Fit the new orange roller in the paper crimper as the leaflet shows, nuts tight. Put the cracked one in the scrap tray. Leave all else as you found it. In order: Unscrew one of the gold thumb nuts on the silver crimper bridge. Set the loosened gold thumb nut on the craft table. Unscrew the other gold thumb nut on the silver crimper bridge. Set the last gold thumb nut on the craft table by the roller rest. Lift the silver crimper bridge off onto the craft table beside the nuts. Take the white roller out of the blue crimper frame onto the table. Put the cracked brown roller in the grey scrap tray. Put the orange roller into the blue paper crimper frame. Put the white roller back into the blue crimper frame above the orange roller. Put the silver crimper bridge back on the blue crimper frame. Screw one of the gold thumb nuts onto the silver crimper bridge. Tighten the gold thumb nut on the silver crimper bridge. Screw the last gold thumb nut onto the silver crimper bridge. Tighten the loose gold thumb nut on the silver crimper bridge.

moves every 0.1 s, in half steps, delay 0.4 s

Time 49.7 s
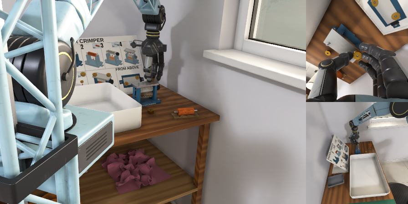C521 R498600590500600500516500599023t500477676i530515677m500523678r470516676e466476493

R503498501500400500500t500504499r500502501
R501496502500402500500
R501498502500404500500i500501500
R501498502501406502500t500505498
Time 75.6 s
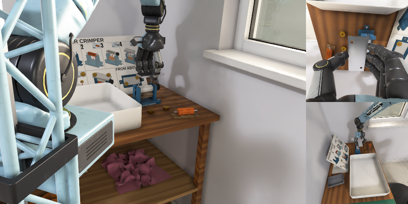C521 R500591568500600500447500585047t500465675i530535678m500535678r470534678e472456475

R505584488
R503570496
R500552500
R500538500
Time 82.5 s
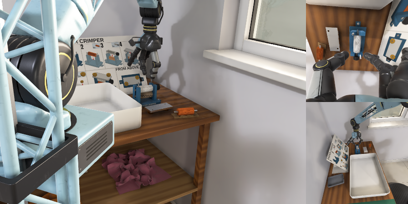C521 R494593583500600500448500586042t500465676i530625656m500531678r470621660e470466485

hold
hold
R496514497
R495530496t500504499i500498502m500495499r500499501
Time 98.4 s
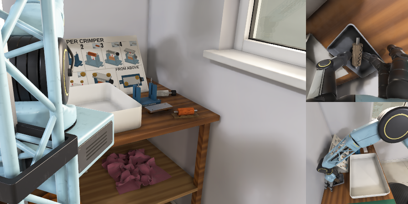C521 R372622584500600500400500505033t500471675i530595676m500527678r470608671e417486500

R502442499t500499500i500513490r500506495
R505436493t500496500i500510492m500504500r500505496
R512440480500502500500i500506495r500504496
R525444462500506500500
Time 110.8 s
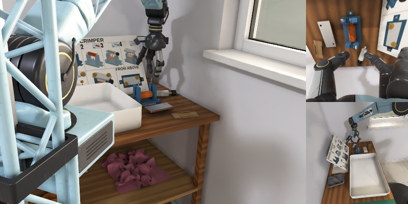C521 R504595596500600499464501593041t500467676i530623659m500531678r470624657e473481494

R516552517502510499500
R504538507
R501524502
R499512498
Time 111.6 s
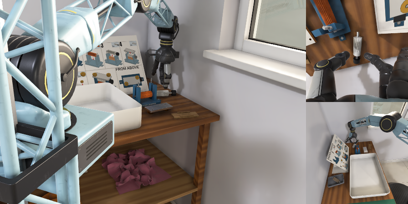C521 R514612607500600500481500598041t500467676i530623659m500531678r470624657e478507504

R499516503i500502498
R499532503t500503499i500501499m500494499r500498502
R498548501t500501500i500502498m500499500r500501500
R498546501t500502500i500502498m500497500r500500501
R498536501t500507499i500499500m500491498r500495504
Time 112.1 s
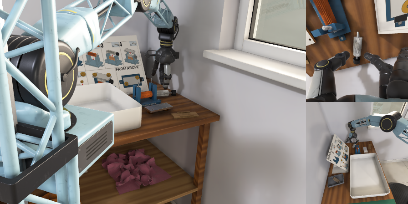C521 R514613607500600500481500598041t500467676i530623659m500531678r470624657e478507504

R500524500t500502501i500503497m500498501r500499500
Rt500504501m500497501r500502498
R500502500t500503501m500498501
R500500500t500505500m500496500
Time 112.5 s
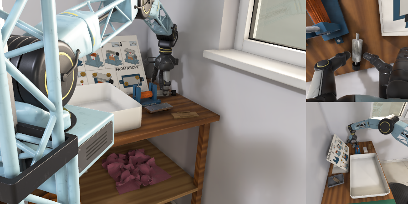C521 R514622608500600500481500598034t500470675i530620661m500526677r470623659e478513505

R499502498500498500500t500502499m500498499
Rt500506498i500502498m500490497r500501499
R500500500t500511496i500498502m500482493r500497502
R500498500t500514495i500494505m500478492r500493505
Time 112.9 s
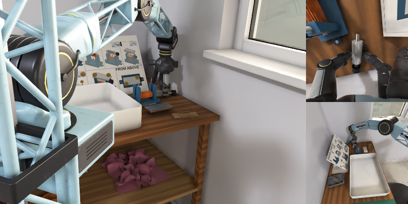C521 R514624608500600500481500598027t500473676i530621661m500523678r470621660e478514505

R500486500i500493506m500480492r500493505
R500468500t500514495i500492506m500479492r500496503
R499440498i500494504r500499501
R497418495500496500500i500495503
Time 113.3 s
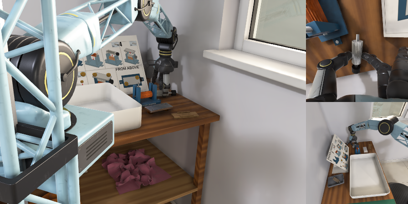C521 R514624608500600500480500598024t500474675i530618663m500522677r470615666e478514505

R492402489500492500500
R485400481500488500500i500495503r500499500
R474404468500486500500i500494503r500499500
R463414456498486501500
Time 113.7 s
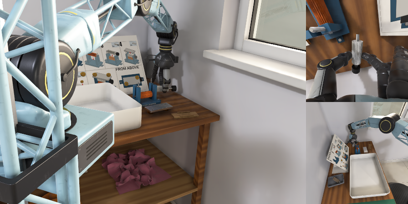C521 R514613607500600500479500598024t500475675i530609670m500522677r470608670e477506504

R452436444498486501500i500495503r500495503
R446462436498486501500i500495503r500493504
R448486435498484501500
R455502445498486501500i500498501e475446470
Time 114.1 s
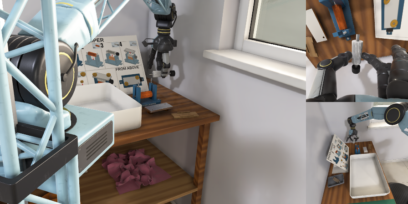C521 R509593601500600501470499595024t500475675i530602673m500522677r470607670e474486496

R466512457498486501500r500497501
R473516467498486501500
R483514477498486501500r500497501
R490512485500486500500r500496501
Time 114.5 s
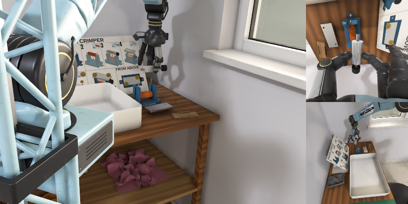C521 R498589588500600501460499592024t500475675i530598675m500522677r470601674e469469488

R494510492500490500500
R498506496498494501500
R500504500
hold
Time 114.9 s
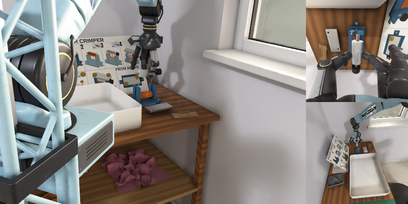C521 R494592583500600500450500587024t500475675i530598675m500522677r470596675e468466485

hold
hold
hold
R500512500
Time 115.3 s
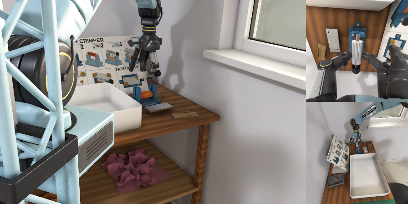C521 R493593583499600500448500585024t500475675i530598675m500522677r470594676e468466486

R497528499
R497546499
R498554501502502499500
R500552500
R500542500
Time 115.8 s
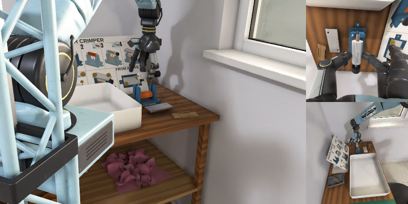C521 R493596583499600500448500586024t500475675i530598675m500522677r470594676e469468487

R499528498
R500518500
hold
R500502500
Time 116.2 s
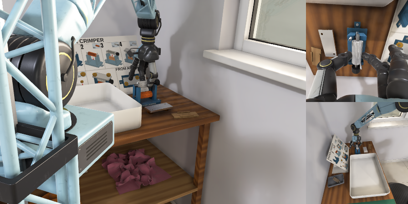C521 R493606583500600500449500586024t500475675i530598675m500522677r470594676e469472490

hold
hold
R500498500t500510497m500484495
R500496500t500504499m500495498
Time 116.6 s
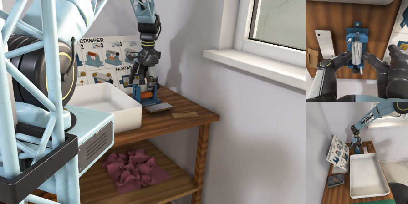C521 R493609583500600500449500586024t500475675i530598675m500521677r470594676e470474490

Rt500499500m500501500
hold
Rt500499500
Rm500500499
Rt500497500i500502499m500503500r500502499
Rt500494500i500510494m500507500r500511495
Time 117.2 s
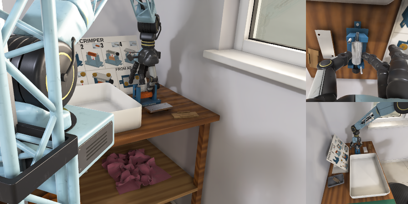C521 R493609583500600500449500586027t500473676i530598675m500523678r470594676e470473490

R500490500i500515491r500516491
R500472500t500497500i500519487r500520488
R499460498i500514490r500518488
R499458498i500511491r500513490
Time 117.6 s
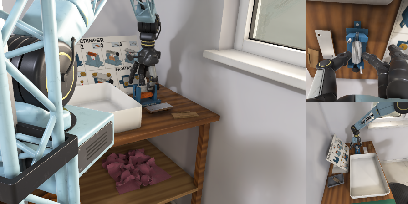C521 R493609583500600500449500586030t500471676i530599675m500525677r470596675e469473490

R500470500i500507494r500508494
hold
hold
hold
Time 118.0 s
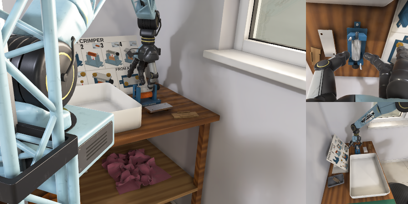C521 R493603583500600501449499586040t500467676i530619662m500530678r470619662e469470488

hold
Rt500496502i500499502m500504502r500498502
Rt500480506i500490508m500519505r500490508
Rt500464506i500478516m500537505r500482514
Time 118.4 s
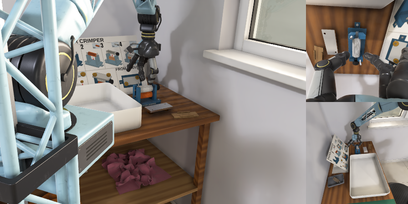C521 R493600583500600500449500586040t500467676i530624658m500530678r470624657e469469488

Rt500452500i500473517m500550499r500473517
Rt500458495i500484509r500475513
Rt500472494i500495502m500524495
Rt500484495i500502498
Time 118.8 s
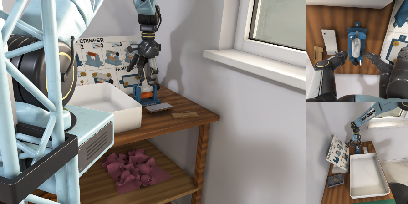C521 R493600583500600500449500586075t500451681i530612668m500549683r470615665e469469488

Rt500493497m500505498
Rt500497499i500501498r500499500
R503492496t500503499i500498497m500497499r500496500
R506482490t500507500i500495497m500493500r500493500
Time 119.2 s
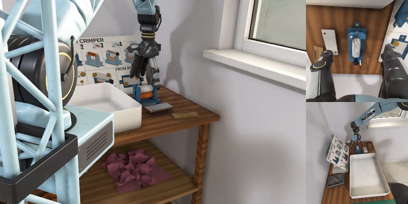C521 R493600583500600500449500586152t500410677i530589680m500589679r470591678e469469488

R509472484t500510500i500493497m500491500r500491500
R510468481t500510500i500495498m500490500r500490500
R512464480t500509500i500493499m500490500r500490500
R511464478498498501500t500507499i500492499m500490500r500490500
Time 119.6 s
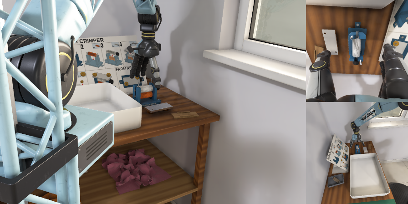C521 R493598582500600500449500586151t500412676i530583681m500586678r470586678e469468487

R511466478t500506499i500490499m500490499r500490499
R513468477t500506500i500490500m500489500r500489500
R514468475t500507500i500490500m500489500r500489500
R516468474t500508500i500489500m500489500r500489500
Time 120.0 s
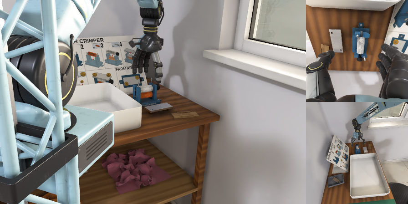C521 R496591578500600500449500586127t500423677i530574679m500573678r470573678e469462482

R516472474t500509500i500489500m500489500r500489500
R516474471t500509500i500489500m500489500r500489500
R517480468t500509500i500489500m500488500r500488500
R521484466t500510500i500489500m500495500r500495500
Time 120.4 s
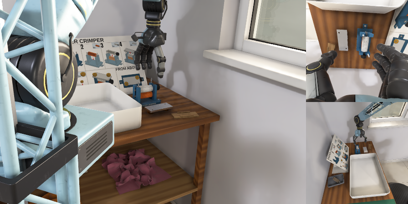C521 R499585573500600500448500586106t500430676i530562678m500560678r470559678e470457477

R520498465t500510500i500495500m500495500r500495500
R517510468500498500500t500510500i500495500m500496500r500497500
R515522472t500510500
R513532477t500500499i500499500m500499500r500499500
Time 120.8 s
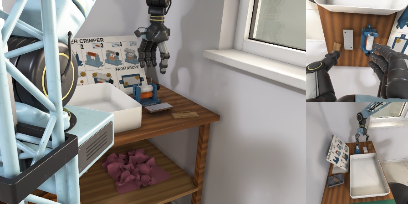C521 R502580566500600500448500586084t500440676i530548678m500547678r470547678e471452471

R509538484t500504500i500496500m500497500r500496500
R507540487t500502500i500499500m500499500r500499500
R505540488t500505500
R504540491i500499500m500499500r500499500
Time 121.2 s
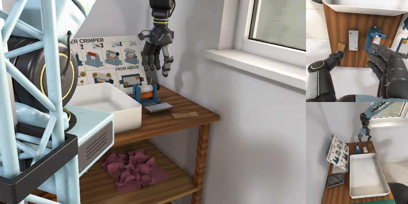C521 R505584560500600500448499585071t500450676i530544678m500544678r470544678e473451469

R503540494t500509498i500496499m500496499r500496499
R502542495t500502500i500501500m500501500r500501500
R503542496
R503542496
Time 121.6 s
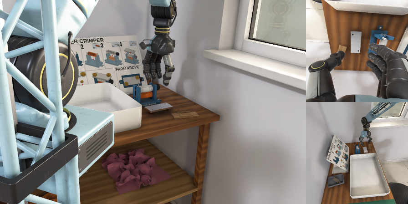C521 R507593558500600500448500585067t500453676i530543678m500543678r470543678e475453471

R501542497500498500500
R501540497
R502534499
R502528499
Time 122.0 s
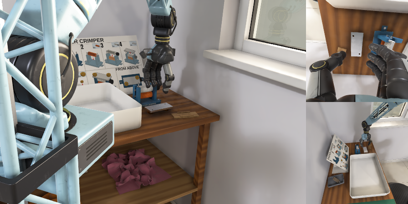C521 R507602557500600500448500585065t500455676i530543678m500543678r470543678e477457474

R500522500
R500518500
R500514500
R500508500
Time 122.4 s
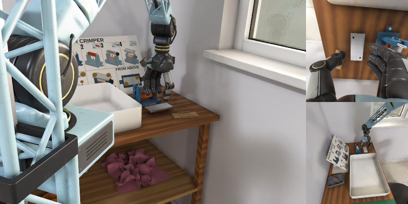C521 R507609557499600500447500585065t500455676i530543678m500543678r470543678e478461477

hold
hold
hold
R499514498t500502500i500498500m500498500r500498500
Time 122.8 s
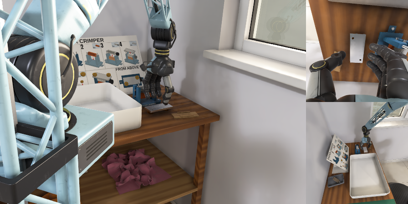C521 R507612557500600500447500585065t500455676i530543678m500543678r470543678e479463478

R499530498t500503500m500499500r500499500
R500544500t500508499i500496500m500496500r500496500
R501542502t500503500i500497500m500497500r500497500
R500534500t500504500i500495500m500494500r500494500
R500522500t500505500i500492500m500492500r500492500
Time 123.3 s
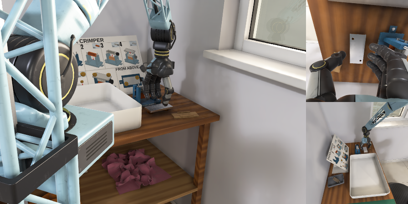C521 R507615556500600500447500585064t500456676i530542678m500543678r470543678e479464480

Ri500495500m500495500r500495500
Rt500505500i500495500m500495500r500495500
R499500498i500498500m500498500r500498500
Rt500511498i500494499m500495499r500495499
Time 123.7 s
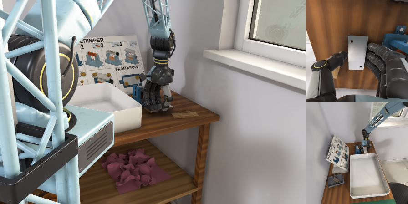C521 R507622557500600500447500585052t500461676i530537678m500537678r470537678e481469483

Rt500518495i500491498m500491498r500491498
Rt500519494i500489497m500490497r500490497
R500498500t500520494i500488497m500488497r500488497
R500486500
R500470500
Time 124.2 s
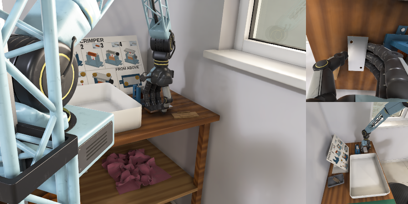C521 R507623556500600500447500585047t500464676i530534678m500534678r470534678e481469483

R500450500
R501432502
R497414506
R494404514
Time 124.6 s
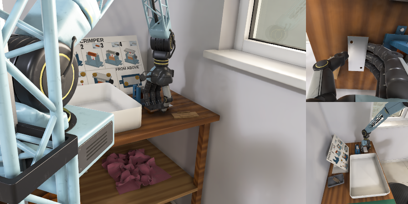C521 R507620556500600500447500585046t500464676i530534678m500534678r470534678e480467482

R487404532e468468483
R480412549e467482497
R467434567e473502514
R465458575499502498500
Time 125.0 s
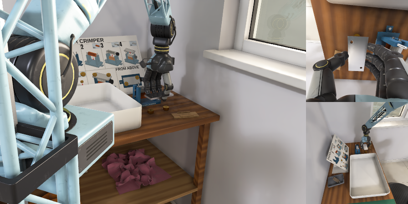C521 R506604558500600500447500585046t500464676i530534678m500534678r470534678e477458475

R467486574
R470504568
R477516551
R485520535
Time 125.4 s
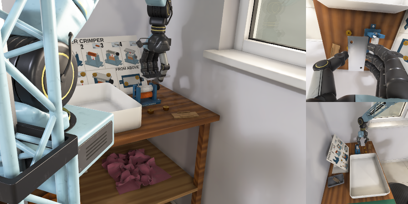C521 R501589571500600500447500585046t500464676i530534678m500534678r470534678e471458477

R491520521
R495516512501502502500
R498512505
hold
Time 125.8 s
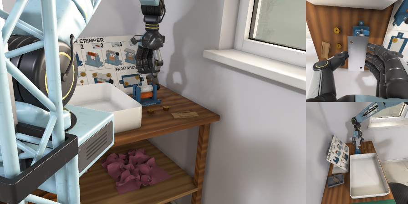C521 R496591582500600499448501585046t500464676i530534678m500534678r470534678e469466485

R500502500502500499500
hold
hold
hold
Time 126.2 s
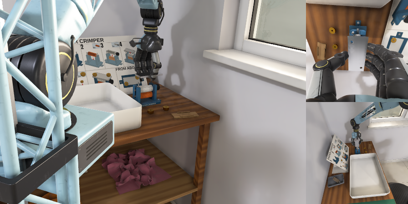C521 R495594584499600500448500586046t500464676i530534678m500534678r470534678e469468487

hold
R493500495
R484502491
R480508488
R481514490
R489522492
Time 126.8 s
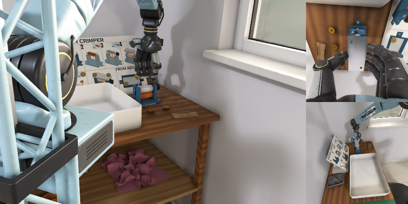C521 R495594584500600500448500586046t500464676i530534678m500534678r470534678e469467486

R494526497
R499530498
R500528500
R500522500
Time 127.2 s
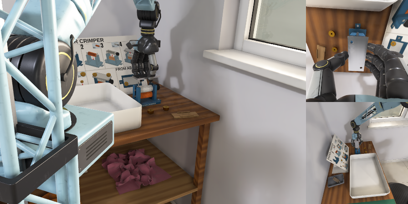C521 R491597581500600500448500586046t500464676i530534678m500534678r470534678e467467486

R500514500
hold
hold
hold
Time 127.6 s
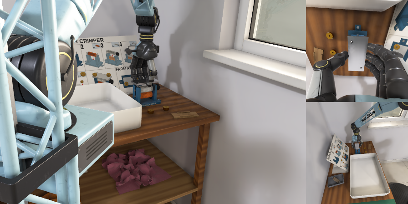C521 R491603581500600500448500586046t500464676i530534678m500534678r470534678e468469488

hold
Rt500515496i500491498m500491498r500491498
Rt500505499i500497500m500497500r500497500
R500498500t500499500i500501500m500501500r500501500
hold
Ri500501500m500501500r500501500
Rt500499500i500501500m500501500r500501500
Rt500497500i500503500m500503500r500503500
Rt500494500i500506500m500506500r500506500
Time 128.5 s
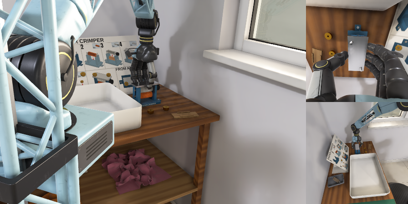C521 R491604581500600500448500586050t500463676i530535679m500535678r470535678e468470488

Rt500494500m500505500r500505500
Rt500496500
hold
hold
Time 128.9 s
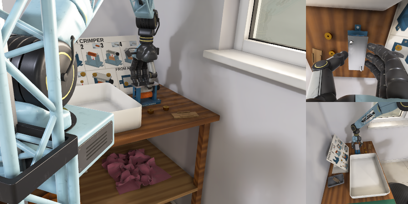C521 R491604581500600500448500586053t500461676i530537679m500537678r470537678e468470488

R500498500
R500488500
R500472500t500501500i500498500m500499500r500499500
R506452494500504500500t500505500i500495500m500495500r500495500
R514436488500510500500i500494500
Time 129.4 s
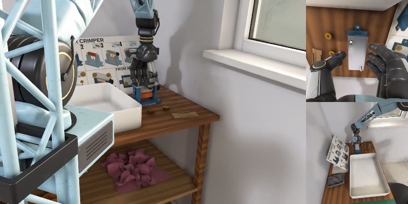C521 R491604581500600500448500586062t500456676i530542678m500541678r470541678e468470488

R537434471500530500500t500505500i500494500m500495500r500495500
R559446453500550500500t500505500i500494500m500495500r500495500
R576478442498568501500t500505500m500495500r500495500
R580508437498580501500t500501500i500498500m500499500r500499500
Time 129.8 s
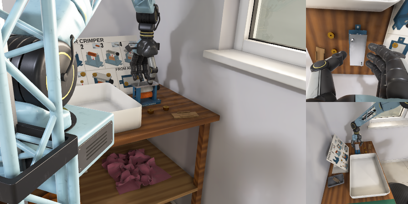C521 R492595580500600500451500587055t500459676i530538679m500538678r470538678e467465485

R570546445498584501500t500507499i500496499m500496499r500496499
R558570456500582500500t500502500i500499500m500498500r500498500
R539584471499568498500t500505499i500497499m500497499r500497499
R521584484499548498500t500500501i500501500m500500501r500500501
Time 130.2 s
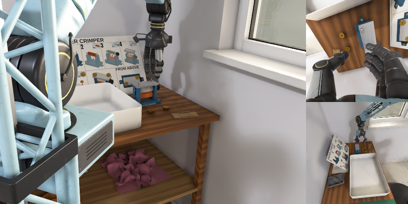C521 R506589569500600500495500600046t500464676i530532678m500533678r470533678e469458479

R507570492499528498500t500499500r500501500
R503554496m500501500
R501538497t500499500
R500526500
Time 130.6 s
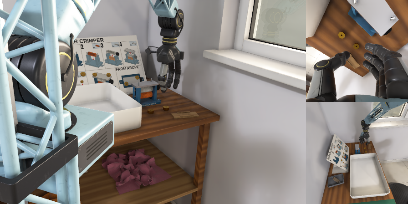C521 R515605562500600500544500590040t500468675i530530678m500531678r470531678e470464483

R500516500
R500508500
hold
R500500500
